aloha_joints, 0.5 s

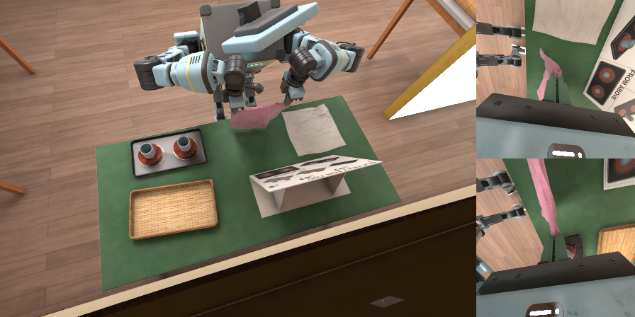R joints 159 30 -89 97 -59 103 -18, 467 -120 243, 0 0 -100, 100 -2 0, 2. L joints 150 26 -77 95 115 -110 -15, 468 102 242, -1 0 -100, 100 -3 -1, 2. Torso joints 248. Base. Camera 989 -262 999, -38 13 -91, 23 97 4
[2.616, 0.454, -1.345, 1.662, 2.004, -1.922, -0.268, 0.02, 2.782, 0.523, -1.562, 1.697, -1.035, 1.789, -0.312, 0.02, 0.248, 0.000, 0.000, 0.000]

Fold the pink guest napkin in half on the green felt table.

[2.519, 0.413, -1.494, 1.509, 1.850, -1.790, -0.460, 0.00, 2.624, 0.476, -1.640, 1.555, -1.210, 1.696, -0.460, 0.00, 0.249, 0.000, 0.000, 0.000]
